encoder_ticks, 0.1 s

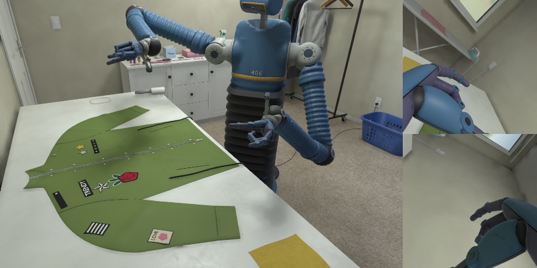R joints -4 110 8 132 2 -54 44, 677 -518 442, 71 -67 -22, 69 61 38, 81, tips 15 -25 139, 15 108 142, 7 34 81, -8 31 71. L joints 31 18 -27 118 -6 -53 126, 794 56 258, 68 -73 1, -73 -68 10, 81, tips 15 25 139, 15 -108 142, 6 -35 81, -8 -31 71. Torso joints 331. Camera 1633 192 682, -85 -28 -45, -32 95 1
2003,3304,2140,3545,2071,1434,2553,81,15,-25,139,15,108,142,7,34,81,-8,31,71,2400,2251,1746,3395,1975,1440,3479,81,15,25,139,15,-108,142,6,-35,81,-8,-31,71,331

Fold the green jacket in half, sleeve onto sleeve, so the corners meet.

2131,3264,2035,3544,2081,1510,2542,68,15,-15,141,15,98,142,6,35,80,-8,31,71,2403,2278,1736,3397,2012,1460,3463,68,15,15,141,15,-98,142,6,-34,82,-8,-31,71,331
